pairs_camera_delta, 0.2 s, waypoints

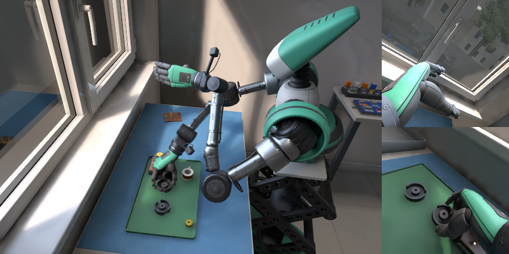R -104 226 1076, 4 94 34, -96 13 -26, 38, tips 15 12 124, 15 86 126, 6 43 74, -10 40 67, -21 39 60. L -69 -227 1013, -32 -40 86, 94 -1 34, 96, tips 15 12 123, 21 -106 124, 4 -106 125, -13 -107 122, -28 -104 102. Base. Camera 835, 4 -81 -58

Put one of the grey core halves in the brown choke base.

R: position x=-1 y=+0 z=+0 grip=-1 thumb thumb_x=+0 thumb_y=-2 thumb_z=+0 index index_x=+0 index_y=-6 index_z=+0 middle middle_x=+0 middle_y=+0 middle_z=+1 ring ring_x=+0 ring_y=-1 ring_z=-1 little little_x=+0 little_y=+0 little_z=+0 | L: position x=+0 y=+0 z=+0 | base forward=+0 left=+0 turn_left=+0.0
